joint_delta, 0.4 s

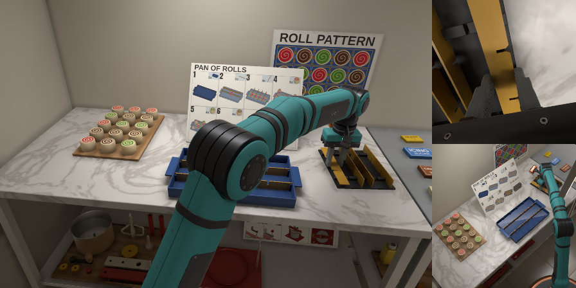R joints 41 27 73 0 80 -44, 712 -563 26, 0 0 -100, -5 100 0, 29. Base. Camera -149 -205 599, 85 4 -52, 6 -100 2

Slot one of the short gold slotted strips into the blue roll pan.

R499491474500534502471 B500500500
